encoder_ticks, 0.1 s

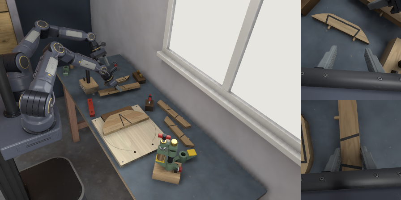R joints -57 93 -58 71 46 23 18, 631 60 44, 56 -8 -82, -13 -99 0, 40. L joints 44 65 54 66 -38 58 -68, 627 264 115, 21 -53 -82, -92 -38 1, 59. Torso joints 585. Base. Camera -51 -1126 1020, 50 61 -61, 81 -58 9
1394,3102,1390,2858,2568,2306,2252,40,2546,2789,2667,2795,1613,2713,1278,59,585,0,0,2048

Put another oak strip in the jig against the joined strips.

1384,3006,1429,2975,2559,2248,2174,0,2546,2789,2667,2796,1613,2712,1279,59,585,0,0,2048
